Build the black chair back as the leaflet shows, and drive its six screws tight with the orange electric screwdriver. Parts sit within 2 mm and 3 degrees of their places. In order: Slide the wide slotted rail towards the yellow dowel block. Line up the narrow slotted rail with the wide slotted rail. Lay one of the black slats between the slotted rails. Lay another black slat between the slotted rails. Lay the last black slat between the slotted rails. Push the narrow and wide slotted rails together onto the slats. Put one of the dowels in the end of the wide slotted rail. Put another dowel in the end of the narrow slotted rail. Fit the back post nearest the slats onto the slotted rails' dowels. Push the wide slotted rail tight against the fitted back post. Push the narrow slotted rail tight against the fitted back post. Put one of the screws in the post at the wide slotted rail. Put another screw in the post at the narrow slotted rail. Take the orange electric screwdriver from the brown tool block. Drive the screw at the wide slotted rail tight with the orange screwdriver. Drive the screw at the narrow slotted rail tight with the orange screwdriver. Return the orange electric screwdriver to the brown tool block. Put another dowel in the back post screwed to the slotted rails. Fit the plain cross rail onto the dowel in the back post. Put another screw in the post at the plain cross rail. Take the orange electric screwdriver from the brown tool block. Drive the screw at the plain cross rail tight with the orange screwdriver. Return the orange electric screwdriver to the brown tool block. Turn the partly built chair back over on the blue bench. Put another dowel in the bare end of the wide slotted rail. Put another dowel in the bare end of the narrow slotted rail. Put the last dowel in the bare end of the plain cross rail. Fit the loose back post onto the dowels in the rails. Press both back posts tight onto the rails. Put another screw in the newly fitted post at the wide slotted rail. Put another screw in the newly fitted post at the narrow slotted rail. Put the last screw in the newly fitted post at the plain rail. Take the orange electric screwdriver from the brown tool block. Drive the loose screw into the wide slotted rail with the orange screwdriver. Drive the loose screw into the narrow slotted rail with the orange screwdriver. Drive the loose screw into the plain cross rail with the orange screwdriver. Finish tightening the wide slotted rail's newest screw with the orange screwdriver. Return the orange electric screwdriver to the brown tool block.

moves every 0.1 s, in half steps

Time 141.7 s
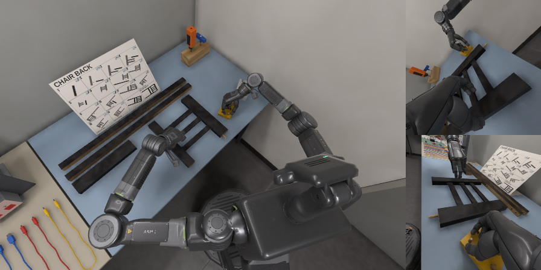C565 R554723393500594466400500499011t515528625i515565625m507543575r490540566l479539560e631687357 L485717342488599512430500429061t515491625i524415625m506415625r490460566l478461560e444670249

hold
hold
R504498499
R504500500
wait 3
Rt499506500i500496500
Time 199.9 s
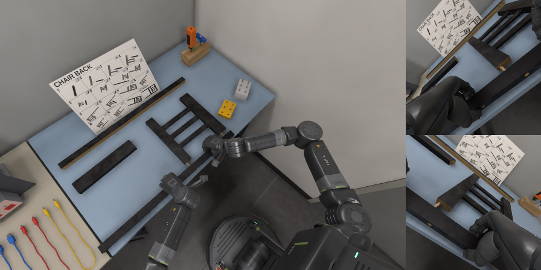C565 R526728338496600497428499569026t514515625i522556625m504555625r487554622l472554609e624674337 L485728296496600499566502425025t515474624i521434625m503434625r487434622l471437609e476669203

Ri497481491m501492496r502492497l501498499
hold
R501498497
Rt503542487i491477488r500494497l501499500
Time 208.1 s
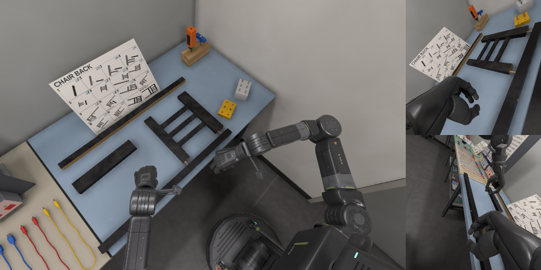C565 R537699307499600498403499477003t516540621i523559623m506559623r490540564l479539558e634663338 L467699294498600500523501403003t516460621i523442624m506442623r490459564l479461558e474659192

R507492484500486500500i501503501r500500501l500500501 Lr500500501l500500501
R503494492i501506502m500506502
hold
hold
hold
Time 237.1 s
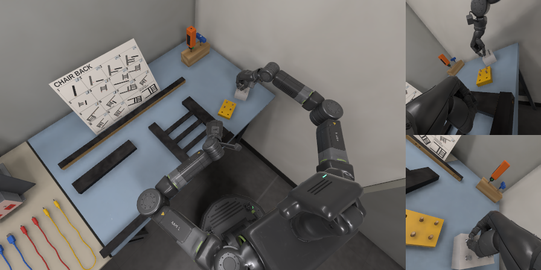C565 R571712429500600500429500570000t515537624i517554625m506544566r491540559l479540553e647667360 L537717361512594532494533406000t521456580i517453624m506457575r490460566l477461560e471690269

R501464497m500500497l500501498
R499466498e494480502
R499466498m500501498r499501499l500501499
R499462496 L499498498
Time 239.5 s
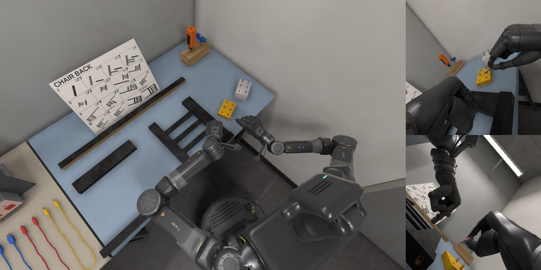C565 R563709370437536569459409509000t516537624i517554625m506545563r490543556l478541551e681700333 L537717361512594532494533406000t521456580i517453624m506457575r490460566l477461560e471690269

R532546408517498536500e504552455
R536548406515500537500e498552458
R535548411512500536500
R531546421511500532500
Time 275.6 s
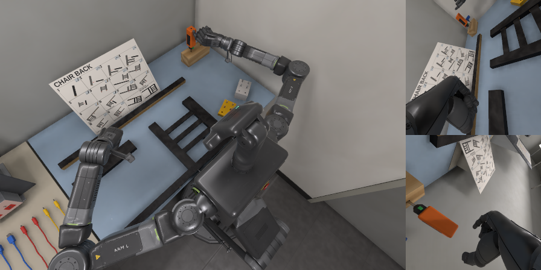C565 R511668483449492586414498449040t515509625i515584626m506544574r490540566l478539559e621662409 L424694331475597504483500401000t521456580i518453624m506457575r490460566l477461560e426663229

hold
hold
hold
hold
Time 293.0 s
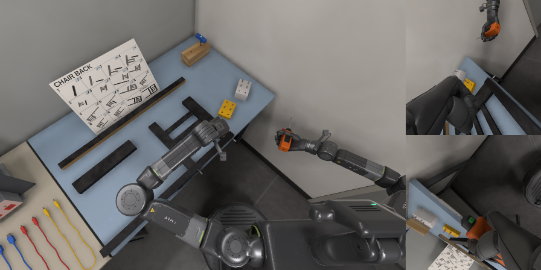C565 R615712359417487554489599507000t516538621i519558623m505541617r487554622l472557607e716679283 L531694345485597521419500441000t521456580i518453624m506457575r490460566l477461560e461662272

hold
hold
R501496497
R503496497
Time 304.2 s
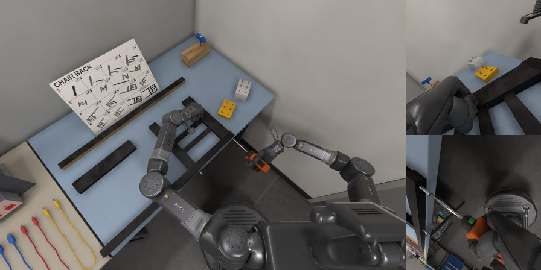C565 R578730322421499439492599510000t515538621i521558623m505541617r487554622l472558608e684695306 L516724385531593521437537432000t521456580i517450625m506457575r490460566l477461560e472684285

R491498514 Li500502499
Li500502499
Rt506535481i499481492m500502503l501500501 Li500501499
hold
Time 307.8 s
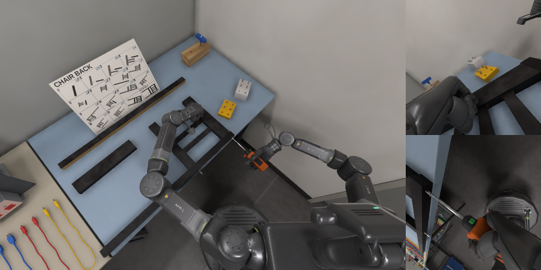C565 R575730324420502440493599512000t515540620i518556621m505544619r487554622l471562609e681694308 L516724385531593521437537432000t521456580i517449625m506457575r490460566l477461560e472684285

hold
R494498513
R494498513i503481493l502496499
hold
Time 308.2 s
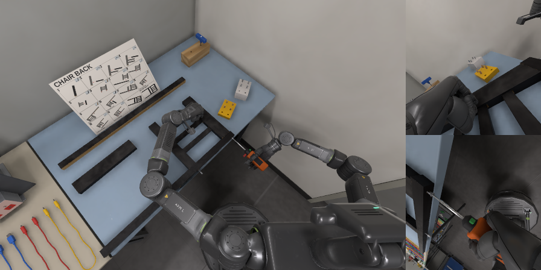C565 R575730325420502440492599513000t514540620i517556622m505544619r487554622l470561609e680694308 L516724385531593521437537432000t521456580i517449625m506457575r490460566l477461560e472684285

R492500512
R492500512
hold
Li500501499
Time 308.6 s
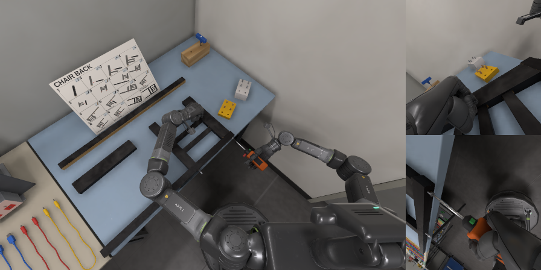C565 R574730325420502440493599513000t514540620i517556622m505544619r487554622l470560609e680694308 L516724385531593521437537432000t521456580i517449625m506457575r490460566l477461560e472684285

R494500511
R493498514
hold
hold
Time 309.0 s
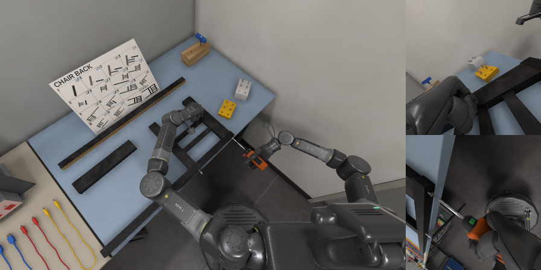C565 R574730325420502440493599513000t514540620i517556622m505544619r487554622l470560609e680694308 L516724385531593521437537432000t521456580i517449625m506457575r490460566l477461560e472684285

Ri503480492l501498500
R492500512
hold
Rt504531483i501483494
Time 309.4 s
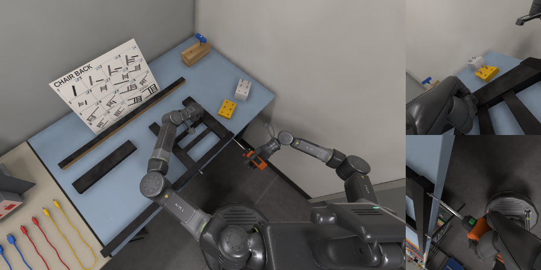C565 R574730326420502440493599513000t515540620i519556621m505544619r487554622l471561609e679694308 L516724385531593521437537432000t521456580i517449625m506457575r490460566l477461560e472684285

R492496512
R492496512
R492498512i502481492
R492498512
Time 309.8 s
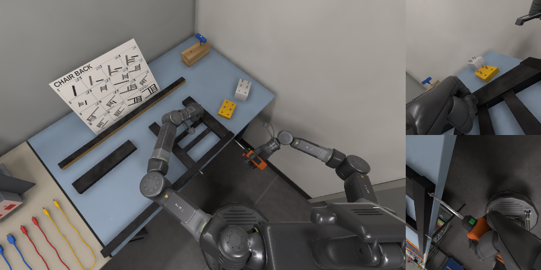C565 R574730326420502440494599512000t515540620i521555621m505544619r487554622l471561609e679694309 L516724385531593521437537432000t521456580i517449625m506457575r490460566l477461560e472684285

Ri501482493
Rt505532482i498484495m500500501l501496499
R491492514 Li501502499
R491490516
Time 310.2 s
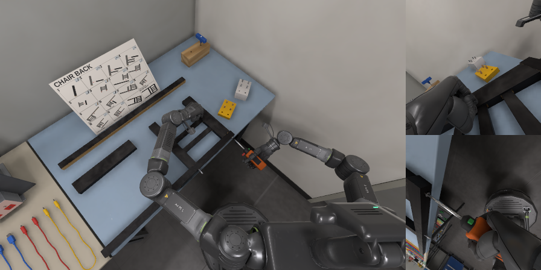C565 R574731326420502440494599510000t517540620i525557623m505544620r487554622l474563609e679694309 L516724386531593521437537432000t521456580i517448626m506457575r490460566l477461560e472684285

Ri495483493l498497500 Li501503499
hold
hold
R491494514
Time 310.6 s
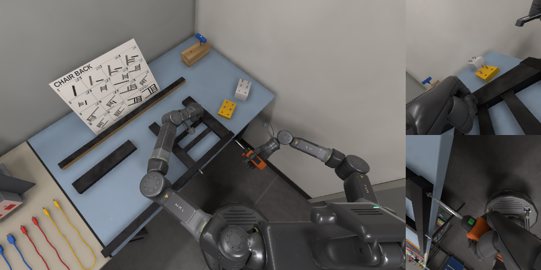C565 R573730326420502440494599511000t516540620i522556622m505544620r487554622l473563609e679694309 L516724386531593522437537432000t521456580i517448626m506457575r490460566l477461560e472684285

hold
R493494514 Li501504499
hold
hold
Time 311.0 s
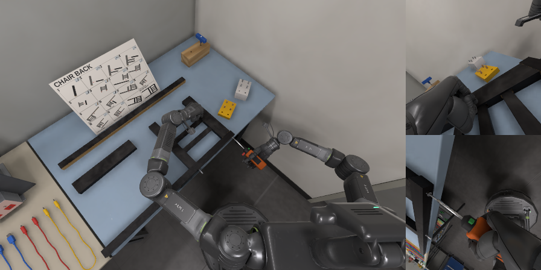C565 R573730326420502440494599511000t516540620i522556622m505544620r487554622l473563609e678694309 L516724385531593521437537432000t521456580i516447626m506457575r490460566l477461560e472684285

Li501506498
hold
R490494513
Li501507498
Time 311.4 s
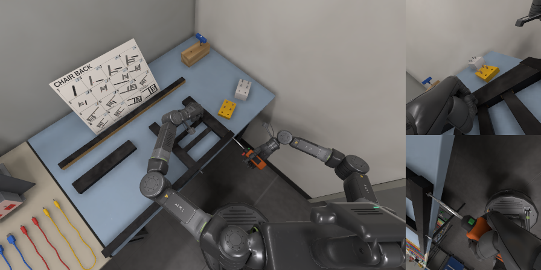C565 R573731326420501440494599511000t516540620i522556622m505545620r487554622l473563609e678694309 L516724386531592522437537432000t521456580i516448626m506457575r490460566l477461560e472684285

R492494512
hold
Li502508497
hold
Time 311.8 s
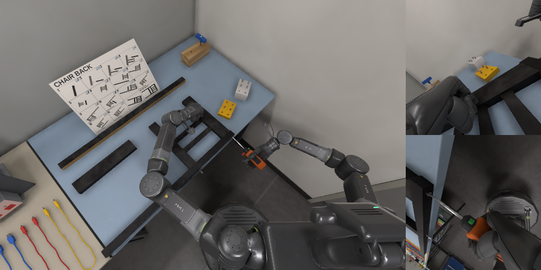C565 R573730326420501440494599511000t516540620i522556622m505545620r487554622l473563609e678694309 L516724386531592522437537432000t521456580i516447626m506457575r490460566l477461560e472684285

hold
hold
hold
R492494512 Li501508497
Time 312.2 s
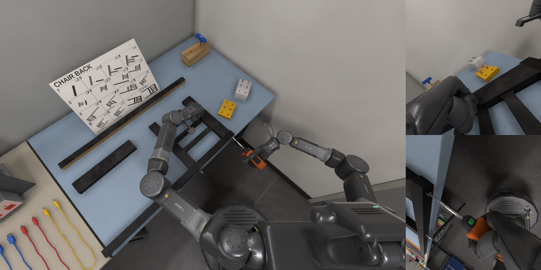C565 R573730326420501440494599511000t516540620i522556622m505545620r487554622l473563609e678694309 L516724386531592522437537432000t521456580i517449625m506457575r490460566l477461560e472684285

hold
hold
R490494513
Li502508497
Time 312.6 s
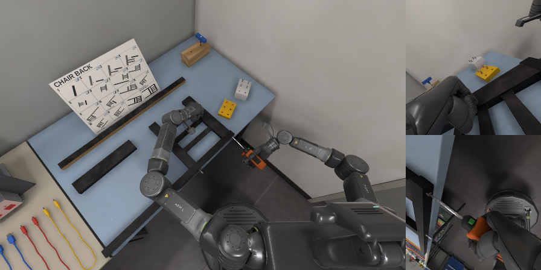C565 R573731326420501440494599511000t516540620i522556622m505545620r487554622l472563609e678695309 L516724386531592522437537432000t521456580i517449625m506457575r490460566l477461560e472684285

hold
hold
hold
R492494512
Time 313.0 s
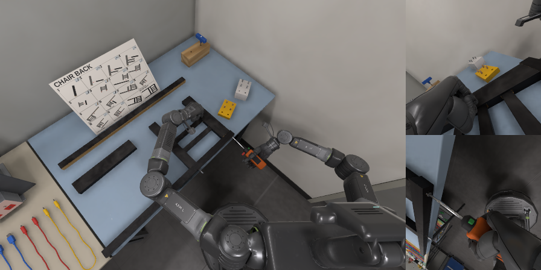C565 R573731327420502440494599511000t516541619i522556622m505545620r487554622l472563609e678694309 L516724386531592522437537432000t521456580i517449625m506457575r490460566l477461560e472684285

hold
R492494512
hold
hold
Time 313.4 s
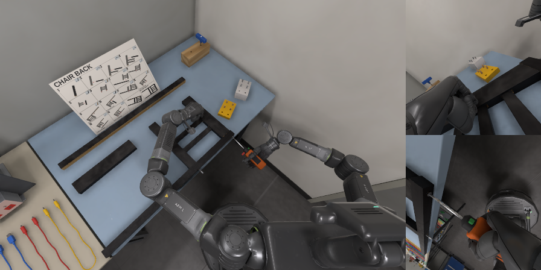C565 R573731327420501440494599511000t516541619i522556622m505545620r487554622l472563609e678694309 L516724386531592522437537432000t521456580i517449625m506457575r490460566l477461560e472684285

R492494512
hold
hold
hold
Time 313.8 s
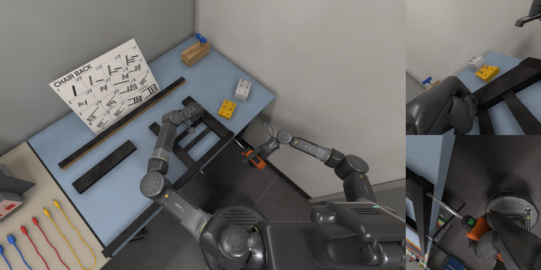C565 R573731327420501440494599511000t516541619i522556622m505545620r487554622l472563609e678695309 L516724386531592522437537432000t521456580i517449625m506457575r490460566l477461560e472684285

hold
hold
R490494513
hold
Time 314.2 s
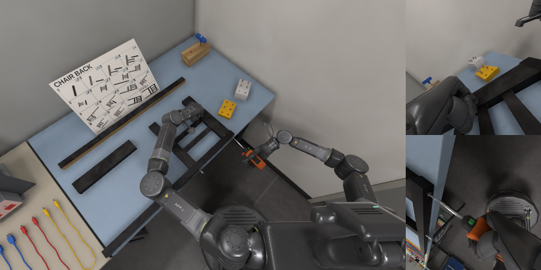C565 R573731327420502440494599511000t516541619i522556622m505545620r487554622l472563609e678695309 L516724386531592522437537432000t521456580i517449625m506457575r490460566l477461560e472684285

hold
hold
Li501509497
hold
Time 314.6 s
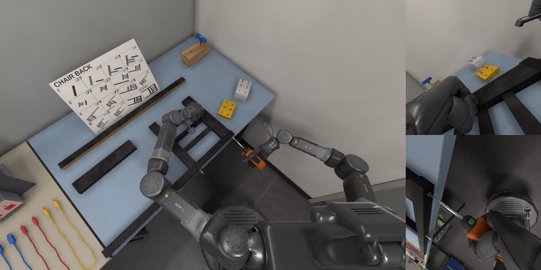C565 R573731327420502440494599511000t516541619i522556622m505545620r487554622l472563609e678694309 L516724386531592522437537432000t521456580i517449625m506457575r490460566l477461560e472684285

hold
hold
Li502510496
R490494513
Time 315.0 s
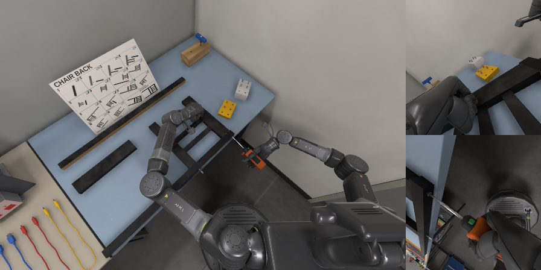C565 R573731327420502440494599511000t516541619i522556622m505545620r487554622l472563609e678694309 L516724386531592522437537432000t521456580i516447626m506457575r490460566l477461560e472684285

Li502511496
Li503514494
Li503517493
hold
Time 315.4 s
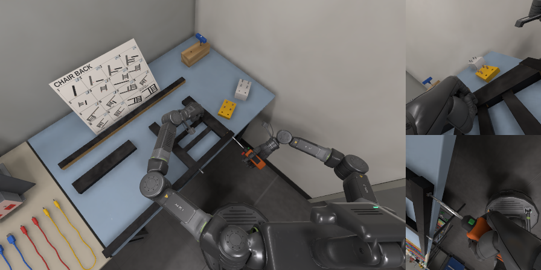C565 R573731327420502440494599511000t516541619i522556622m505545620r487554622l472563609e678695309 L516724386531592522437538432000t521456580i516447626m506457575r490460566l477461560e472684285

R490492513 L512562487i503516494
Li503516494
Li503517494
Li503518492
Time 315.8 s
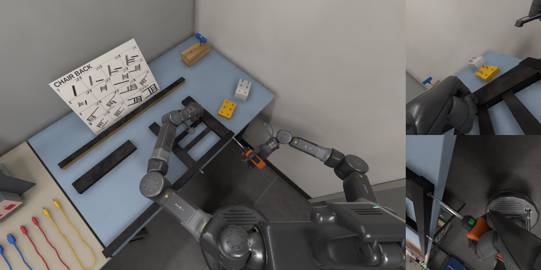C565 R573730327420501440494599511000t516541619i522556622m505545620r487554622l472563609e678694309 L516724386531592522437538432000t521456580i516448626m506457575r490460566l477461560e472684285

Li503516494
R490494513 Li503518493
Li501517493
Li502517493
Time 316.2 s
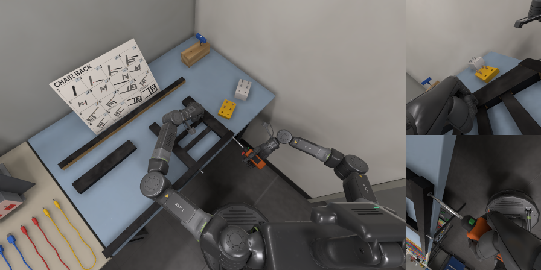C565 R573730327420501440493599510000t516541619i522556622m505545620r487554622l472563609e678695309 L517724386532592522437537432000t521456580i517451625m506457575r490460566l477461560e472684285

R490494513 Li503517493
Li503516493
R490494513
hold
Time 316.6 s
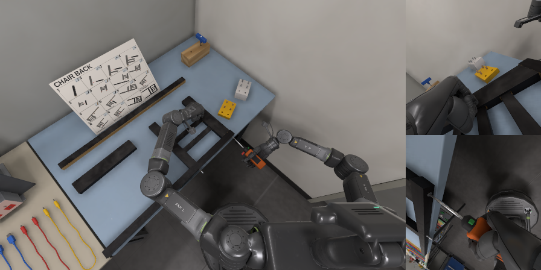C565 R573730327420502440494599511000t516541619i522556622m505545620r487554622l472563609e678694309 L517724386531592522437537432000t521456580i517450625m506457575r490460566l477461560e473684286

hold
hold
Li503518492
hold
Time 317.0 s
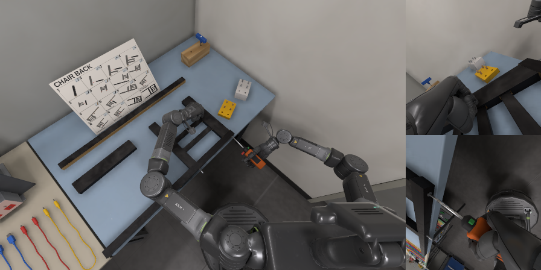C565 R573731327420502440494599511000t516541619i522556622m505545620r487554622l472563609e677694309 L517724386532592522437537432000t521456580i517450625m506457575r490460566l477461560e472684286

hold
Li503518491
R488492513
Li503519491
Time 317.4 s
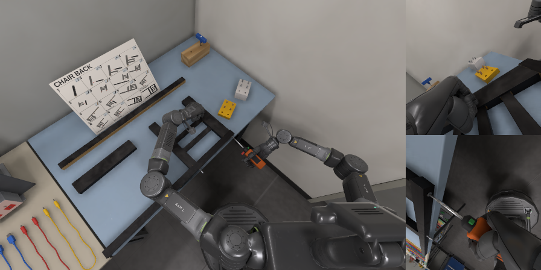C565 R573731327420501440494599511000t516541619i522556622m505545620r487554622l472563609e677694309 L517723386531592522437538432000t521456580i517450625m506457575r490460566l477461560e472684286

Li504518491
R488494513 Li504521490
Li505522489
R486492514
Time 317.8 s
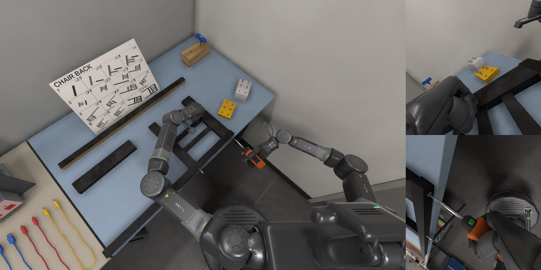C565 R572731327420502440494599511000t516541619i522556622m505545620r487554622l472563609e677694309 L517723386531592522437538432000t521456580i517451625m506457575r490460566l477461560e473684286

Li504520491
hold
hold
hold
